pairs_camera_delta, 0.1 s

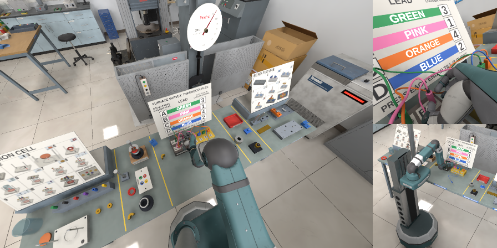R -25 98 882, -71 -8 70, 53 -71 46, 13, tips 17 27 108, 17 66 108, 6 43 73. Base. Head 65 55. Camera 848, 0 -57 -82

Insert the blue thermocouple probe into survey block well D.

position x=+9 y=+0 z=-9 rotation rx=+0.0 ry=+0.4 rz=+0.6 grip=+1 thumb thumb_x=+0 thumb_y=+0 thumb_z=-1 index index_x=+0 index_y=+1 index_z=+0 middle middle_x=+0 middle_y=+0 middle_z=+1 | base forward=+0 left=+0 turn_left=+0.0
